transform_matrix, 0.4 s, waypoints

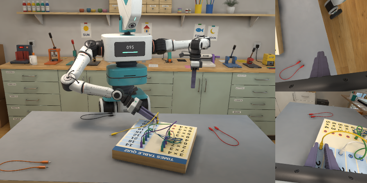R 496 65 70, 38 76 -53, 89 -45 0, 21. L 360 356 211, 0 0 -100, -91 42 0, 0. Base. Camera 1744 -385 660, -92 25 -30, 26 97 1
right matrix: 0.237 0.894 0.381 0.496 0.473 -0.449 0.758 0.065 0.848 0.001 -0.529 0.070; gripper: 0.021
left matrix: -0.415 -0.910 0.000 0.360 -0.910 0.415 0.003 0.356 -0.003 0.001 -1.000 0.211; gripper: 0.000
base: 0.000 0.000 0.000

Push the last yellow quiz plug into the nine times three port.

right matrix: 0.237 0.893 0.381 0.490 0.473 -0.449 0.758 0.049 0.848 0.001 -0.529 0.088
